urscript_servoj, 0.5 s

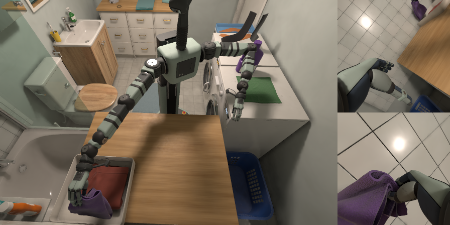R joints 87 47 -80 12 -5 29 81, 604 -773 1096, 67 -35 -65, 55 -35 75, 7, tips 14 28 105, 17 47 107, 3 48 106, -11 40 103. L joints 94 70 70 120 11 8 -94, 506 158 960, 32 -30 -90, -65 63 -43, 81, tips 12 10 103, 18 -89 104, 3 -89 106, -10 -90 102. Torso joints 741. Base. Camera 836 -495 1821, -52 27 -81, 46 89 0
servoj([1.5254, 0.8283, -1.3901, 0.2078, -0.0925, 0.5084, 1.4142]) # right
rq_move(233) # right
set_thumb([0.014, 0.028, 0.105]) # right
set_index([0.017, 0.047, 0.107]) # right
set_middle([0.003, 0.048, 0.106]) # right
set_ring([-0.011, 0.040, 0.103]) # right
servoj([1.6359, 1.2170, 1.2176, 2.0962, 0.1980, 0.1441, -1.6474]) # left
rq_move(0) # left
set_thumb([0.012, 0.010, 0.103]) # left
set_index([0.018, -0.089, 0.104]) # left
set_middle([0.003, -0.089, 0.106]) # left
set_ring([-0.010, -0.090, 0.102]) # left
set_torso([0.741])
set_base([0.000, 0.000, 0.0000])

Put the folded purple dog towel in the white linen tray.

servoj([1.4198, 0.7226, -1.4679, 0.4070, 0.0500, 0.6167, 1.5963]) # right
rq_move(255) # right
set_thumb([0.015, 0.051, 0.098]) # right
set_index([0.017, 0.034, 0.101]) # right
set_middle([0.004, 0.040, 0.103]) # right
set_ring([-0.011, 0.039, 0.103]) # right
servoj([1.6351, 1.2175, 1.2172, 2.0956, 0.1969, 0.1433, -1.6483]) # left
set_thumb([0.012, 0.011, 0.104]) # left
set_middle([0.003, -0.090, 0.106]) # left
